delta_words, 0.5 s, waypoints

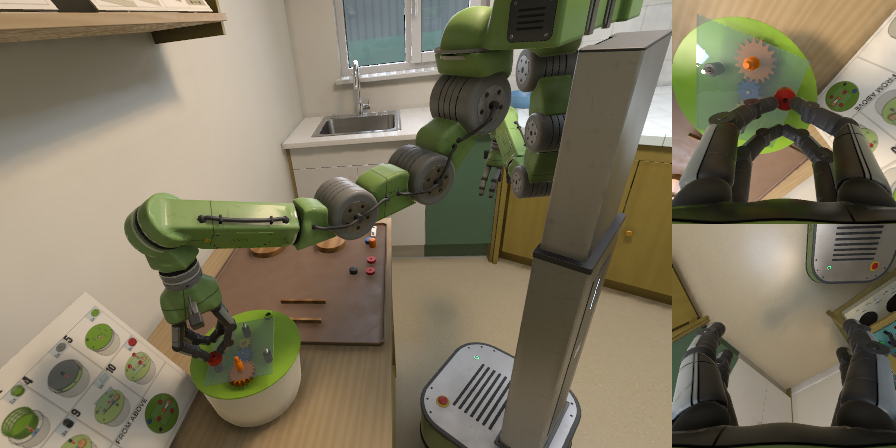R 537 612 1251, 0 100 0, -71 0 -70, 126, tips 18 -74 147, 18 74 147, -18 74 147, -18 -74 147. L -285 480 456, 0 100 0, -90 0 -44, 11, tips 19 13 145, 18 -14 145, -18 -6 145, -18 4 145. Base. Camera 647, -6 49 87, 99 12 0

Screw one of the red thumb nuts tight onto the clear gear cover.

R left 1 up 1 near 1 tipaway 0i500500500m500500500r500500500 L right 4 down 9 away 1 cw 11 close 11t499473484i500539474m500538471r500462470 B500500500
